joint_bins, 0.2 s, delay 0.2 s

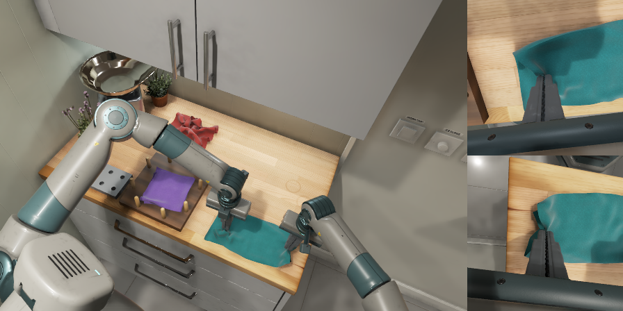R joints 109 63 -108 115 -79 80 -130, 529 -345 38, 1 11 -99, 0 99 11, 2. L joints 115 -4 -114 95 -65 64 90, 507 -131 31, 0 0 -100, 4 -100 0, 2. Torso joints 652. Base. Camera 17 -306 1092, 57 20 -79, 41 -91 6

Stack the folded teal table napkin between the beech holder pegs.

128 128 128 128 128 128 128 8 126 130 128 129 127 125 128 28 128 128 128 128
